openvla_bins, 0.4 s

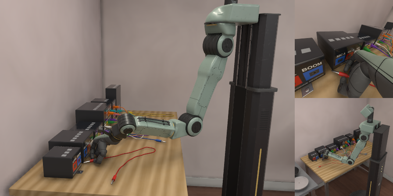R -247 292 1153, -37 93 0, -47 -19 86, 9, tips 22 36 128, 23 76 130, 8 52 89, -13 48 80. Base. Camera 525, 1 -98 -20

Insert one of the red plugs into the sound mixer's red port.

128 130 128 128 129 128 14 128 130 128 128 125 128 128 128 128 128 128 128 128 128 128
